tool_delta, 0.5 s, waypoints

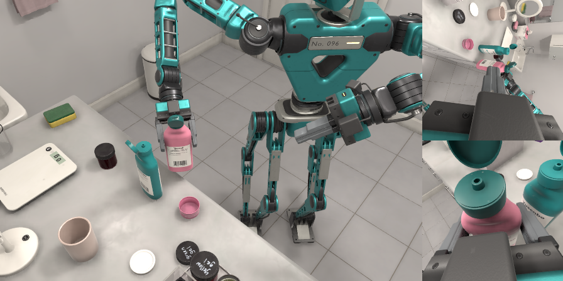R -88 695 665, 18 47 -87, -98 0 -20, 78. L 190 507 512, -85 53 0, -50 -81 31, 0. Camera 844, 0 71 70, 100 0 0

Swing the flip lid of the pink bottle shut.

R556405569538500481490 L509491516500500500501
